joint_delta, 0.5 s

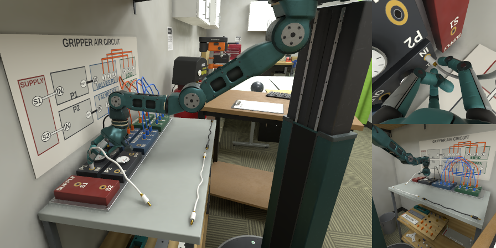R joints 25 49 45 7 -90 -32, 689 -197 934, 71 15 -69, 69 5 73, 28, tips 0 29 106, 16 9 153, -16 9 152. Torso joints 726. Base. Camera 588 579 1350, -29 -89 -36, -95 31 0

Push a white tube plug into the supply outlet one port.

R499379753498386566499t500500499i500500500m500499501
